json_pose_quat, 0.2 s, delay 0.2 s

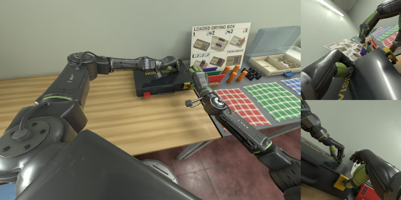R 601 63 108, 64 50 -58, 46 36 81, 73, tips 14 1 124, 21 88 125, 4 89 125, -13 89 122, -27 88 109. L 672 155 85, 50 -41 -76, -59 48 -65, 0, tips 14 -49 121, 21 -55 127, 4 -52 126, -12 -50 121, -28 -52 109. Base. Head 28 52. Camera 87 35 506, 54 29 -79, 47 -88 0
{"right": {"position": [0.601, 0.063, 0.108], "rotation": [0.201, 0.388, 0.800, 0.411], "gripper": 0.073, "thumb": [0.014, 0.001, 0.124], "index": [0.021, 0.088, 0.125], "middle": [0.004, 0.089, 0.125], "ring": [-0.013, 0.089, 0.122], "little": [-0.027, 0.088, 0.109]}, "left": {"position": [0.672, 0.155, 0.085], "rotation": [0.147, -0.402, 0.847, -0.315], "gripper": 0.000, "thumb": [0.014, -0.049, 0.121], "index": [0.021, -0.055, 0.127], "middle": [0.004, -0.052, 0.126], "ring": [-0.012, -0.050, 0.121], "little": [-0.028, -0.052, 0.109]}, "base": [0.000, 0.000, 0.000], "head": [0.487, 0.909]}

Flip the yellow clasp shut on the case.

{"right": {"position": [0.595, 0.057, 0.108], "rotation": [0.204, 0.387, 0.797, 0.417], "gripper": 0.056, "thumb": [0.016, 0.018, 0.125], "little": [-0.028, 0.091, 0.108]}, "left": {"position": [0.672, 0.156, 0.081], "rotation": [0.144, -0.403, 0.848, -0.312], "thumb": [0.016, -0.050, 0.121], "index": [0.020, -0.047, 0.123], "middle": [0.004, -0.049, 0.124], "little": [-0.028, -0.049, 0.110]}}
